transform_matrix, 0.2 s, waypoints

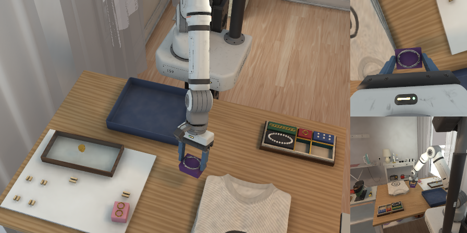R 606 217 101, 34 6 -94, -19 -97 -13, 72. Base. Camera 1380 476 1248, -61 -25 -75, -38 92 0
matrix: 0.922 -0.193 0.337 0.606 -0.225 -0.973 0.059 0.217 0.316 -0.130 -0.940 0.101; gripper: 0.072
base: 0.000 0.000 0.000

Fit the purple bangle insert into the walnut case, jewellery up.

matrix: 0.937 -0.142 0.320 0.566 -0.177 -0.981 0.084 0.275 0.302 -0.135 -0.944 0.101; gripper: 0.066
